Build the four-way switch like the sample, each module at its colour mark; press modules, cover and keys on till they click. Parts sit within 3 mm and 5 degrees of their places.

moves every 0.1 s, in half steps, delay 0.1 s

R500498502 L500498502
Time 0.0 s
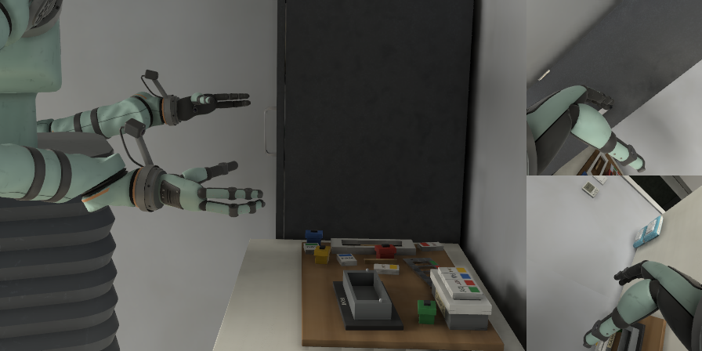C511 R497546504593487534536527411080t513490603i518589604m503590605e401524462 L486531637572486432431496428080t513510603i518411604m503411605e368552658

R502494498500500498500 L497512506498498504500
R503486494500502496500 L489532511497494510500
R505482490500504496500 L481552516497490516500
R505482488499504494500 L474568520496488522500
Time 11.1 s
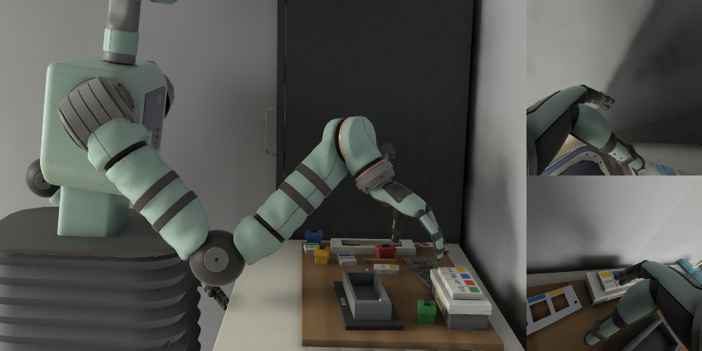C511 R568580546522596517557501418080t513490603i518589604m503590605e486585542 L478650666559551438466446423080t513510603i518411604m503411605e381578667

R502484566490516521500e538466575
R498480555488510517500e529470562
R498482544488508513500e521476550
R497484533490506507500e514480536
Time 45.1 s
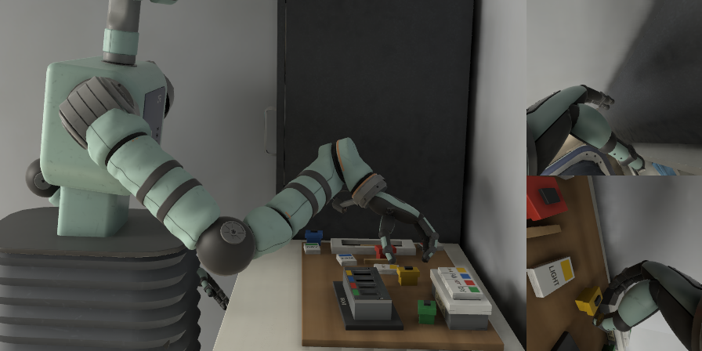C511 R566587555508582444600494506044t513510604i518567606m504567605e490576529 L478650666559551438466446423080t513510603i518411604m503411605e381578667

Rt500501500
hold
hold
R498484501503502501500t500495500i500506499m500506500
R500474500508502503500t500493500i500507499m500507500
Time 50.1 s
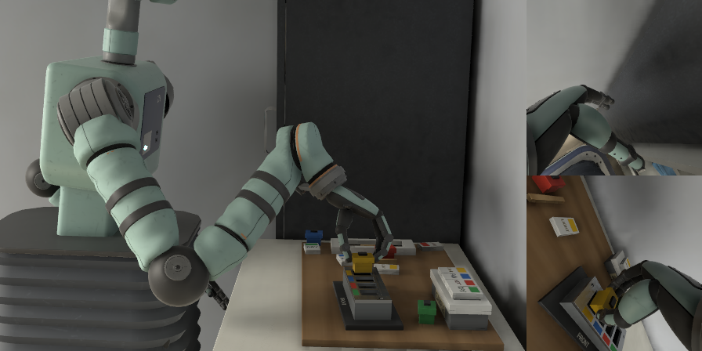C511 R545584541502594465600498501028t512518604i519558605m504560605e473585519 L478650666559551438466446423080t513510603i518411604m503411605e381578667

R498504501
R498506501
R498508501
R498508501
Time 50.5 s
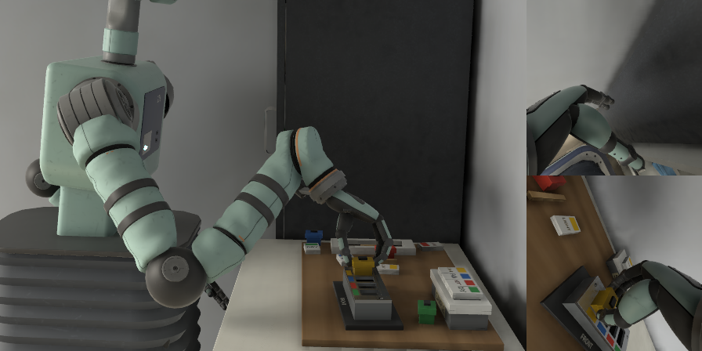C511 R545586541502594465600498500028t512518604i518558605m504560605e472585519 L478650666559551438466446423080t513510603i518411604m503411605e381578667

R498510501t504525492
R498512501
R500512500
hold
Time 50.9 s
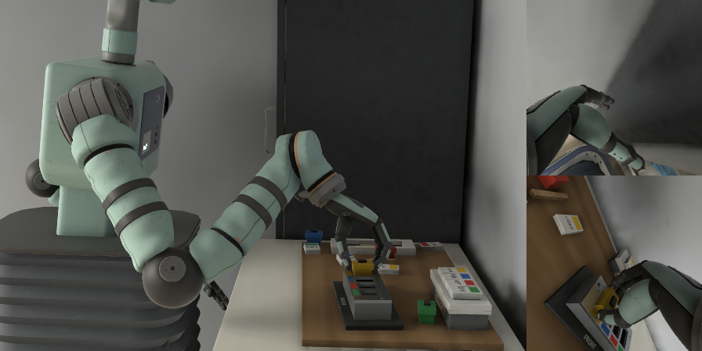C511 R545587541503594465600497500028t512518604i518559605m503560605e471586518 L478650666559551438466446423080t513510603i518411604m503411605e381578667

hold
R498500501t503519495i499488497m500494498
R498498501t501506499i500496499m500498499
Rt500499500i500501500m500501500
Rt500499500m500501500
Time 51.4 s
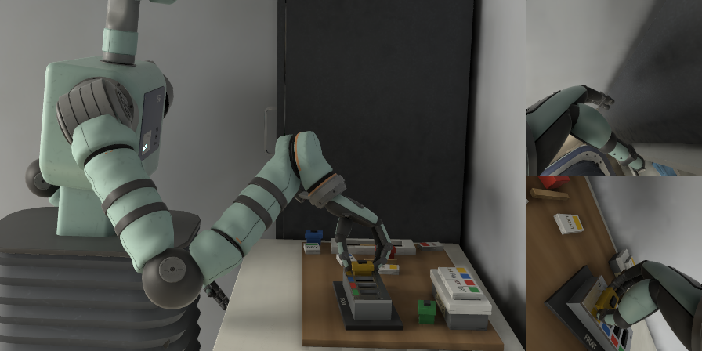C511 R545587541502594465600498500030t512517604i518559605m503560605e471586518 L478650666559551438466446423080t513510603i518411604m503411605e381578667

R498496501t500499500i500502500m500502500
R498492501t500498500i500502500m500502500
R499482503t500495500i500506500m500506500
R498472510502500499500t500490500i500511500m500511500
